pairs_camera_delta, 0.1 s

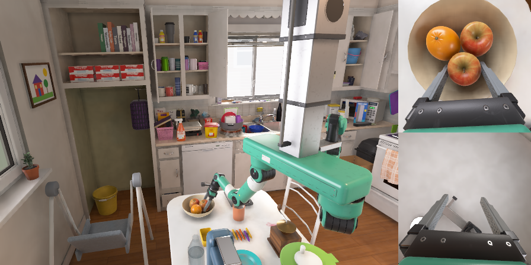R 697 -157 1186, 19 -97 17, -91 -11 39, 80. L 35 518 1655, -42 87 27, -10 -34 93, 74. Base. Camera 1780, -2 -95 -30

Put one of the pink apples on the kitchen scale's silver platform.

R: position x=+0 y=+0 z=+0 | L: position x=+4 y=-50 z=-10 rotation rx=+0.1 ry=+1.4 rz=+0.5 grip=-4 | base forward=+0 left=+0 turn_left=+0.0
